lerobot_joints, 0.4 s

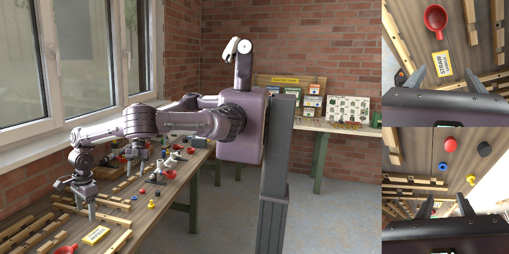R joints 86 17 -102 71 -51 26 46, 532 62 125, -14 56 -82, -97 -25 0, 50. L joints 105 51 -126 76 -68 15 2, 541 396 122, 0 0 -100, 92 -39 0, 82. Torso joints 741. Base. Camera -91 1088 692, 31 -91 -27, -95 -32 2
{"right_j1.pos": 85.8, "right_j2.pos": 16.6, "right_j3.pos": -102.2, "right_j4.pos": 71.1, "right_j5.pos": -51.4, "right_j6.pos": 26.1, "right_j7.pos": 46.1, "right_grip.pos": 45, "left_j1.pos": 105.1, "left_j2.pos": 51.2, "left_j3.pos": -126.4, "left_j4.pos": 76.3, "left_j5.pos": -67.8, "left_j6.pos": 14.6, "left_j7.pos": 2.3, "left_grip.pos": 74, "t1.pos": 741.4, "forward.pos": 0.0, "left.pos": 0.0, "turn_left.pos": 0.0}

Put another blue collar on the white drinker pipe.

{"right_j1.pos": 85.8, "right_j2.pos": 17.1, "right_j3.pos": -102.3, "right_j4.pos": 71.4, "right_j5.pos": -51.3, "right_j6.pos": 26.3, "right_j7.pos": 45.8, "right_grip.pos": 45, "left_j1.pos": 105.2, "left_j2.pos": 51.1, "left_j3.pos": -126.3, "left_j4.pos": 76.6, "left_j5.pos": -68.0, "left_j6.pos": 14.4, "left_j7.pos": 2.8, "left_grip.pos": 74, "t1.pos": 741.4, "forward.pos": -0.1, "left.pos": 14.1, "turn_left.pos": 0.0}
